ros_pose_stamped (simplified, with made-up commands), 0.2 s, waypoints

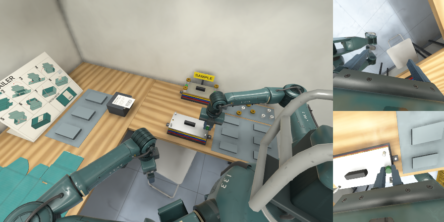R 419 -137 936, 0 -1 -100, -65 -76 0, 17. L 320 220 998, 0 0 -100, 100 -10 0, 110. Base. Camera 66 263 1654, 58 -26 -77, -39 -92 2
right_pose: {position: {x: 0.4190, y: -0.1370, z: 0.9356}, orientation: {x: 0.938, y: -0.347, z: 0.002, w: 0.002}}
right_gripper: {position: 0.0168}
left_pose: {position: {x: 0.3200, y: 0.2205, z: 0.9979}, orientation: {x: 0.741, y: 0.672, z: 0.001, w: 0.002}}
left_gripper: {position: 0.1100}
base: {forward: 0.0000, left: 0.0000, turn_left: 0.000}

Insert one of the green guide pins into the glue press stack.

right_pose: {position: {x: 0.4188, y: -0.1368, z: 0.9250}, orientation: {x: 0.937, y: -0.349, z: 0.003, w: 0.000}}
right_gripper: {position: 0.0127}
left_pose: {position: {x: 0.3201, y: 0.2210, z: 0.9977}, orientation: {x: 0.740, y: 0.673, z: 0.000, w: -0.001}}
base: {forward: 0.0000, left: 0.0001, turn_left: 0.000}
